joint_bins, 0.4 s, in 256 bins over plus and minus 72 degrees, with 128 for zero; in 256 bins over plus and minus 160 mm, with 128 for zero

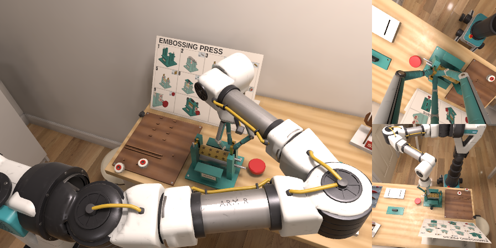R joints 105 73 -102 130 93 -88 -31, 448 -325 152, 0 0 -100, 4 100 0, 1, tips 0 -9 197, 3 5 197, -3 5 196. Torso joints 368. Base. Camera -126 -468 936, 59 30 -75, 35 -93 -9

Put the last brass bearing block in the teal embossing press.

127 128 128 128 127 129 128 95 128 128 128 128 128 128 128 128 128 128 128 128 128
